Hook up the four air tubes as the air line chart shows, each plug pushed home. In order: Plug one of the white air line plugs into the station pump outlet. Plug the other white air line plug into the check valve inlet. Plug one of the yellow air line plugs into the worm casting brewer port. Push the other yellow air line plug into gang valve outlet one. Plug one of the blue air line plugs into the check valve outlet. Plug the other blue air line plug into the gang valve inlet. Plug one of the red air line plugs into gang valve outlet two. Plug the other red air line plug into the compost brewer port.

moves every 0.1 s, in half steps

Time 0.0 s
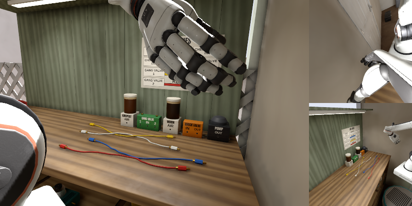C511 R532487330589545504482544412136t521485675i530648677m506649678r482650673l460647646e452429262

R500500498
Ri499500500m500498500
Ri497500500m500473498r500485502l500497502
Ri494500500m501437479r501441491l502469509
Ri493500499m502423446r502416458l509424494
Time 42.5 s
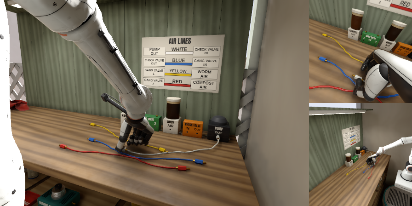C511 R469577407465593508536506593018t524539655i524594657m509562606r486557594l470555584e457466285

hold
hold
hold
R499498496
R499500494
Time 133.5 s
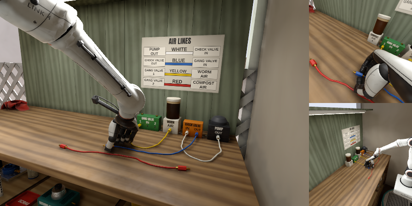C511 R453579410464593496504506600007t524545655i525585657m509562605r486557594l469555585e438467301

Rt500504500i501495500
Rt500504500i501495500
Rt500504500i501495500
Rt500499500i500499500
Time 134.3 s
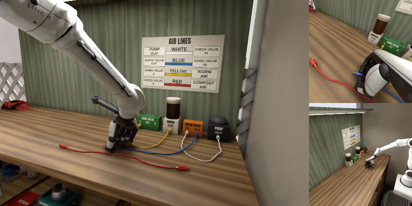C511 R453579410464593496504506600000t525550654i527578655m509562601r486557590l470556581e438467301

Rt503523489i503480489m500500495r500500496l501501496
Rm500500496r500500496
Rm500500496r500501496l500501497
Ri504480488m500500496r500501496l500501497
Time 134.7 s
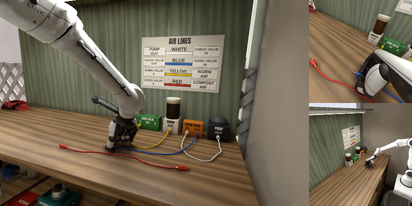C511 R453579410464593496504506600000t525551654i526578656m509562596r486557586l470557577e438467301

hold
Rm500500496r500501496l500501497
hold
Rt502522488m500501497r499501497l500501498
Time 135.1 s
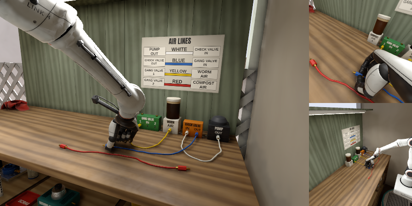C511 R453579410464593496504506600000t525550654i527578656m509562591r486558581l469559573e438467301

Rm500502498r499502498
hold
hold
R500492498500502500500
R500484498500506500500
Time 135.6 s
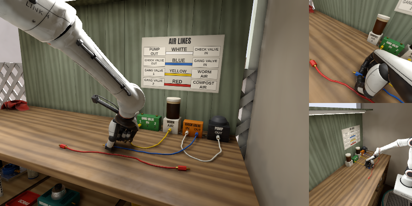C511 R453579410464593496505506600000t525551654i527578656m509564589r486560580l469559573e438467300

R500474500498516500500
R500468500496528499500
R504464501499534498500
R507466504499536498500
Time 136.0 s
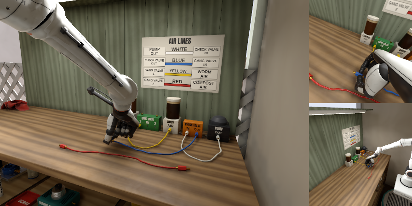C511 R453572411464593503527508596000t525551654i527578656m509564589r486560580l469559573e434466293

R511470507496536499500
R512474511496536499500
R515478516496536499500
R516482518496536499500
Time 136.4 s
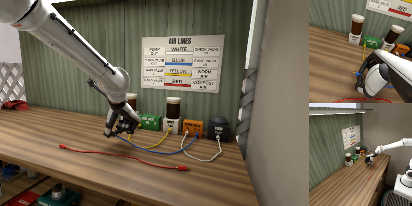C511 R456567414465593509553511584000t525551654i527578656m509564589r486560580l469559573e431465289

R518486519496536499500
R518490519496536499500
R520494521496536499500
R520496521496534499500
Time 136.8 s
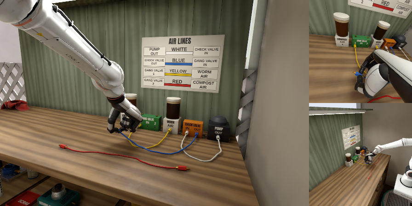C511 R460565418468594515572513568000t525551654i527578656m509564589r486560580l469559573e432466290

R520498521496534499500
R520500519496536501500
R518502519496536501500
R520504519496538501500
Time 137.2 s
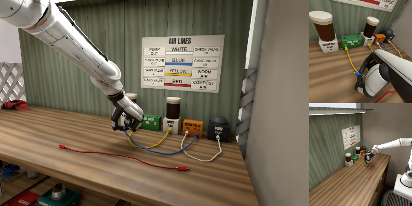C511 R465565423472594521587516546000t525550655i527578656m509564589r486560580l469559573e433466296

R520504519498536501500
R520504521498536501500
R520504521496536501500
R518504521496536501500
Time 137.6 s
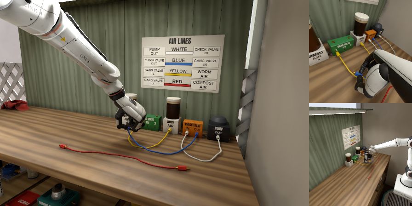C511 R470566429478594527597518516000t525550655i527578656m509564589r486560580l469559573e434468305

R520504519498536501500
R520504519498536501500
R518504521497536503500
R518504521499536504500
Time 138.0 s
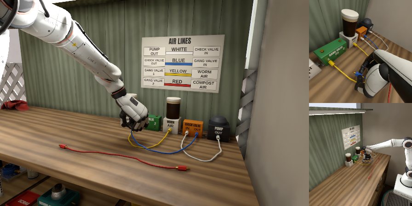C511 R475567434484594531597521488000t525550655i527578656m509564589r486560580l469559573e435470315

R522504521499536504500
R522504521500534502500
R518502519500522502500
R513500513
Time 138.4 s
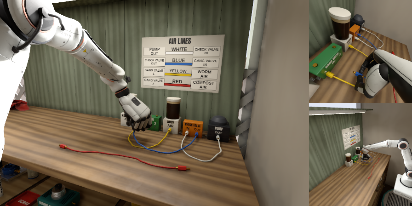C511 R479568439488594533592523469000t525550655i527578656m509564589r486560580l469559573e437475324

R509498506500502500500
hold
hold
R500498498
Rt503523487i503481488r500502499
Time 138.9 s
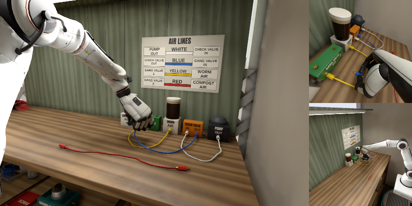C511 R480568439489594533592522468000t525550655i527578656m509564589r486560580l469559573e437475326

hold
hold
hold
Rt503520489i503482490m500500499l500500499
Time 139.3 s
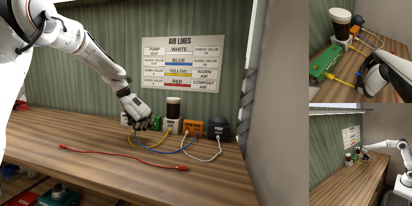C511 R480568439489594533592522468000t525551654i527578656m509564589r486561579l469559572e437475326

Rt502516491i501486493m500501498r499501499l500501499
R501502502t502512494i502491496r499501498l500501498
R508508518498500500500t502510494i502492496r500501499l500500499
R514516536t502510495m500500501l501500500
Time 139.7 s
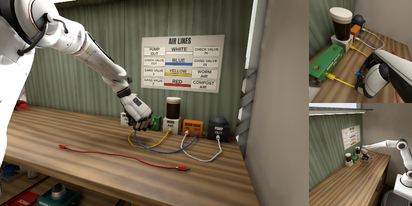C511 R480569441489594532592522468000t525551654i526578657m509565587r485562578l468560571e438477328

R519524550498500501500i501491495r500500501l501499501
R522524556498498501500t502513493i502489494m500499501
R520518554498498501500t502516491i502486492
R517508543t502518490i503484491
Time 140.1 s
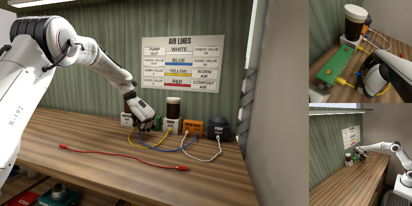C511 R484574452487595530592522469000t525551654i527578657m509564588r486562579l468559572e441486341

R512500527t503520489i504482489
R507498512t503522488i504480488
Ri504481488
R502498500500500500500t502517490i503485491m500501499r500500499
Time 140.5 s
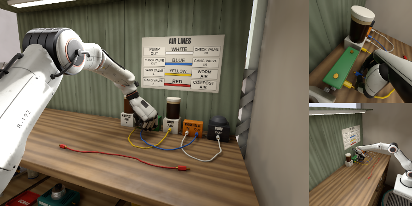C511 R486575457487595530592522469000t525551654i527578657m509564588r486562579l468559572e442489344

Rt502513493i502489494m500501498r500501498l500501499
R500498498t501510495i501492496
Rm500499500r499500500l501500500
Rm500499501
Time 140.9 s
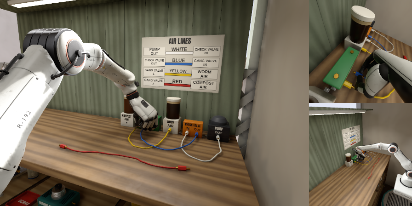C511 R486575457487595529592522468000t525551654i526578657m509565587r486562578l468560571e442489345

hold
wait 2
R501498504
R504498511
R504498511
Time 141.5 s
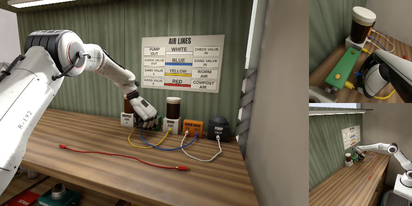C511 R486574458487595529592522469000t525551654i526578657m509564588r485562578l468560571e442490346

R504498507
R504496507
R505498505
R501498502
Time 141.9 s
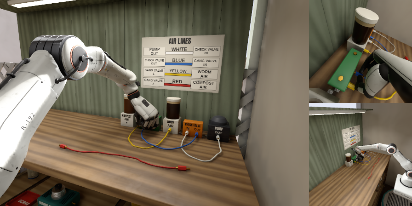C511 R487574460487595529592522468000t525551654i526579657m509564588r485562578l468560571e443492348

Rt502512494i502489494m500500501r500500501l501500501
Rt502514492i503487492
Rt502517491i503485491
Rt503520489i504482489
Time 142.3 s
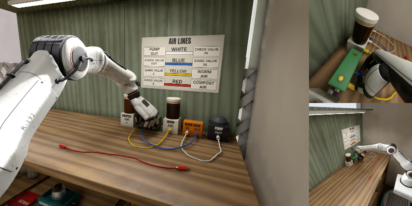C511 R487574460487595529592522468000t525551654i526579656m509564589r485562579l468560572e443492348

R501498504500502500500t503522488i504480488
R503498507498504501500
R504498509498504501500
R504498509498504500500
